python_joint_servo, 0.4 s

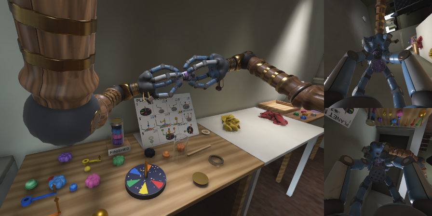R joints -93 -15 99 110 88 -87 -122, 578 -103 436, 17 95 -26, -78 29 56, 59, tips 0 -39 179, 39 0 179, 0 39 179, -39 0 179. L joints 38 20 -56 74 123 -86 -70, 590 -45 421, -18 -95 27, -47 -16 -87, 37, tips 0 29 179, 30 0 179, 0 -28 178, -27 0 178. Torso joints 591. Base. Camera -36 247 516, 89 -32 -33, -33 -94 4
right.servo_j([-1.628, -0.257, 1.727, 1.913, 1.540, -1.510, -2.128])
right.gripper.move(0.059)
right.move_thumb(0.000, -0.039, 0.179)
right.move_index(0.039, 0.000, 0.179)
right.move_middle(0.000, 0.039, 0.179)
right.move_ring(-0.039, 0.000, 0.179)
left.servo_j([0.662, 0.349, -0.985, 1.296, 2.141, -1.506, -1.222])
left.gripper.move(0.037)
left.move_thumb(0.000, 0.029, 0.179)
left.move_index(0.030, 0.000, 0.179)
left.move_middle(0.000, -0.028, 0.178)
left.move_ring(-0.027, 0.000, 0.178)
torso.move(0.591)
base.move(0.000, 0.000, 0.000)

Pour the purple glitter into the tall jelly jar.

right.servo_j([-1.626, -0.314, 1.764, 1.901, 1.606, -1.528, -2.131])
right.move_ring(-0.040, 0.000, 0.178)
left.servo_j([0.668, 0.356, -0.977, 1.279, 2.140, -1.530, -1.238])
left.gripper.move(0.022)
left.move_thumb(0.000, 0.018, 0.173)
left.move_index(0.013, 0.000, 0.171)
left.move_middle(0.000, -0.014, 0.172)
left.move_ring(-0.014, 0.001, 0.172)
